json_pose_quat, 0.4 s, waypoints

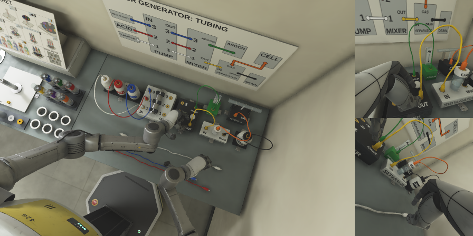R 515 -323 81, 13 -48 -87, 92 -27 29, 13, tips 15 30 134, 17 72 136, 7 47 80, -11 43 71. L 656 -133 85, 21 -53 -82, -96 -26 -7, 14, tips 15 -30 134, 16 -72 136, 7 -47 80, -11 -44 71. Base. Camera 415 -222 1231, 20 12 -97, 51 -86 0
{"right": {"position": [0.515, -0.323, 0.081], "rotation": [0.244, 0.791, 0.555, -0.086], "gripper": 0.013, "thumb": [0.015, 0.030, 0.134], "index": [0.017, 0.072, 0.136], "middle": [0.007, 0.047, 0.080], "ring": [-0.011, 0.043, 0.071]}, "left": {"position": [0.656, -0.133, 0.085], "rotation": [0.153, 0.752, -0.588, 0.258], "gripper": 0.014, "thumb": [0.015, -0.030, 0.134], "index": [0.016, -0.072, 0.136], "middle": [0.007, -0.047, 0.080], "ring": [-0.011, -0.044, 0.071]}, "base": [0.000, 0.000, 0.000]}

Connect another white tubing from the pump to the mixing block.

{"right": {"position": [0.509, -0.329, 0.077], "rotation": [0.315, 0.663, 0.643, -0.217], "thumb": [0.015, 0.029, 0.134], "index": [0.016, 0.072, 0.136], "middle": [0.007, 0.047, 0.081]}, "left": {"position": [0.653, -0.126, 0.100], "thumb": [0.015, -0.029, 0.134], "middle": [0.007, -0.047, 0.079], "ring": [-0.011, -0.044, 0.072]}}
